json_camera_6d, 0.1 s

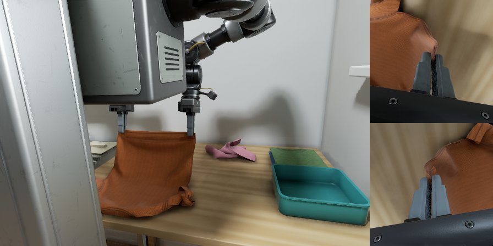R 21 34 776, -1 100 3, -28 3 -96, 4. L -252 27 856, -1 100 4, 28 -4 96, 4. Base. Camera 388, -5 -97 -24
{"right": {"position": [0.021, 0.034, 0.776], "rotation": [0.961, 0.017, -0.276, -0.276, 0.028, -0.961], "gripper": 0.004}, "left": {"position": [-0.252, 0.027, 0.856], "rotation": [-0.959, -0.020, 0.282, 0.282, -0.036, 0.959], "gripper": 0.004}, "base": [0.000, 0.000, 0.000]}

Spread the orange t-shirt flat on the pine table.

{"right": {"position": [0.023, 0.033, 0.787], "rotation": [0.961, 0.018, -0.277, -0.277, 0.040, -0.960], "gripper": 0.006}, "left": {"position": [-0.251, 0.025, 0.866], "rotation": [-0.959, -0.021, 0.282, 0.283, -0.042, 0.958], "gripper": 0.006}, "base": [0.000, 0.000, 0.000]}
